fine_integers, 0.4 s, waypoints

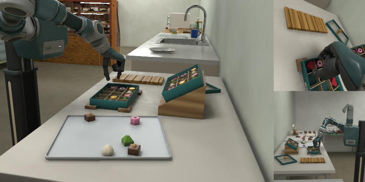R 403 49 73, 0 1 -100, 45 89 1, 21, tips 15 22 125, 15 72 126, 6 44 71, -10 40 64, -21 39 58. Base. Camera 992 -927 352, -42 86 -29, 90 44 3
40346,4924,7286,-7243,-30535,-120,2108,1518,2180,12484,1525,7178,12587,648,4397,7068,-952,3996,6443,-2108,3876,5836,0,0,0

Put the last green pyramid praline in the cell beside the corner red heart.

47835,-5463,9041,-14363,-27924,-84,2118,1534,2200,12489,1517,7151,12582,649,4393,7334,-956,3997,6548,-2078,3887,5870,0,0,-1
